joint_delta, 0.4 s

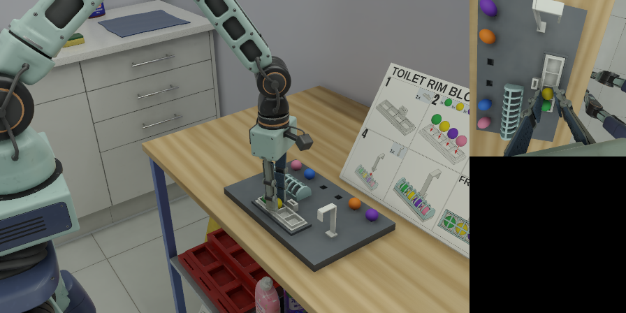R joints -5 47 -16 104 22 33 34, 514 -59 54, 0 0 -100, -85 -52 0, 26. Torso joints 435. Base. Camera 53 -860 693, 36 79 -50, 89 -45 -7

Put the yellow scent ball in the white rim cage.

R500499499500500501500516
